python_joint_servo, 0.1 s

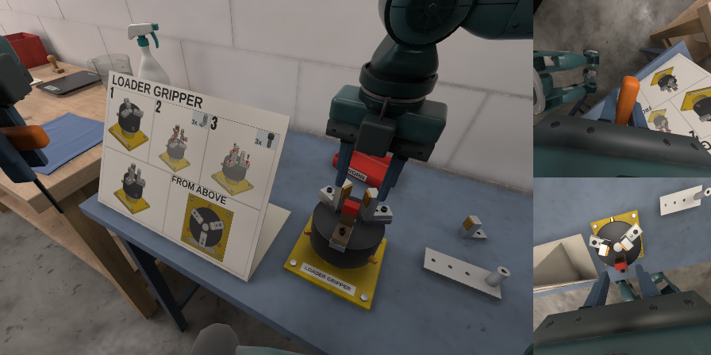R joints 131 50 -110 123 118 -88 107, 346 -186 216, 0 -1 -100, -63 -77 0, 46. L joints 136 50 -112 110 122 -94 143, 386 217 272, 0 -1 -100, 100 -3 0, 18. Torso joints 380. Base. Head -10 41. Camera 112 -14 456, 74 -13 -66, -17 -99 0
right.servo_j([2.282, 0.877, -1.913, 2.150, 2.052, -1.532, 1.871])
right.gripper.move(0.046)
left.servo_j([2.380, 0.876, -1.955, 1.915, 2.132, -1.644, 2.503])
left.gripper.move(0.018)
torso.move(0.380)
base.move(0.000, 0.000, 0.000)
head.move(-0.168, 0.722)

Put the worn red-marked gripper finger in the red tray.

right.servo_j([2.282, 0.878, -1.913, 2.151, 2.052, -1.532, 1.871])
left.gripper.move(0.000)
head.move(-0.167, 0.721)
